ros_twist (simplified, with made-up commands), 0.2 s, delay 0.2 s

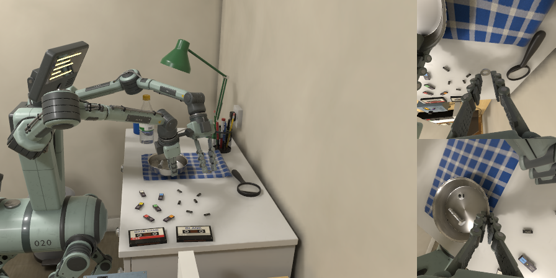R 542 -188 41, 15 40 -91, 24 -90 -36, 4. L 662 -235 73, 17 -47 -87, 94 33 1, 23. Camera 417 -1418 641, 18 91 -36, 98 -18 5

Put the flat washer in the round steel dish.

right_twist: {linear: {x: 0.000, y: 0.000, z: 0.000}, angular: {x: 0.00, y: 0.00, z: 0.00}}
right_gripper: {position: 0.000}
left_twist: {linear: {x: -0.122, y: 0.185, z: 0.025}, angular: {x: 0.10, y: 0.01, z: -0.10}}
left_gripper: {position: 0.019}
